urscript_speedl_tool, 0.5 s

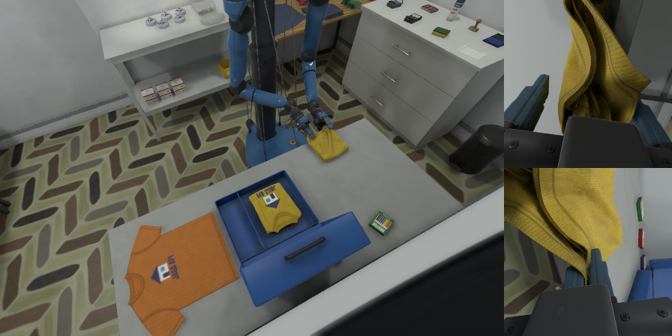R 265 1011 862, 52 46 -72, 19 -88 -43, 10. L 365 1032 906, 26 6 -96, -3 100 6, 94. Base. Camera 1823, -6 83 55, 100 8 0

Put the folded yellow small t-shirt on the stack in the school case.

speedl(in_tool([0.000, 0.000, 0.000, 0.00, 0.00, 0.00]), a=5) # right
rq_move(242) # right
speedl(in_tool([0.002, -0.017, -0.025, -0.35, -0.01, -0.06]), a=5) # left
rq_move(12) # left
set_base([0.000, 0.000, 0.000])
